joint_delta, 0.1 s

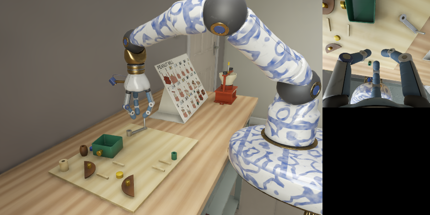R joints -58 51 -69 92 50 72 86, 539 133 155, 0 0 -100, -26 -97 0, 28, tips 0 -22 146, 19 11 146, -19 11 147. Torso joints 582. Base. Camera 77 779 475, 46 -81 -35, -87 -49 -2

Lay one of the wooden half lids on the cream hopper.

R508529543418501510497501t500500500i500500500m500500500
